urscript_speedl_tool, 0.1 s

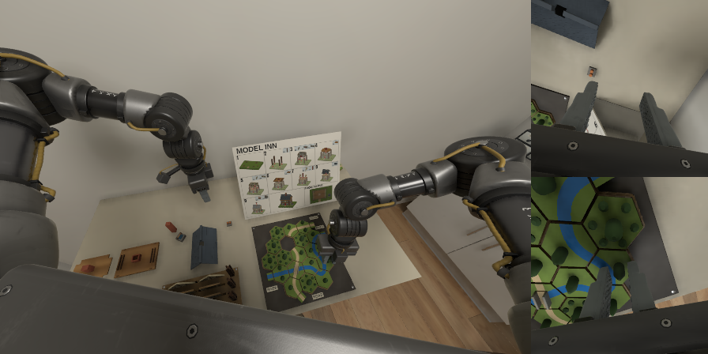R 215 639 170, 0 98 -17, 100 0 1, 20. L -207 499 350, 0 100 0, -36 0 93, 51. Base. Head 9 50. Camera 675, 0 77 64, 100 0 0

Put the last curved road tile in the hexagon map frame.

speedl(in_tool([-0.015, 0.000, -0.079, 0.00, 0.00, 0.00]), a=5) # right
rq_move(208) # right
speedl(in_tool([0.000, 0.000, 0.000, 0.00, 0.00, 0.00]), a=5) # left
rq_move(138) # left
set_base([0.000, 0.000, 0.00])
set_head([0.00, 0.00])
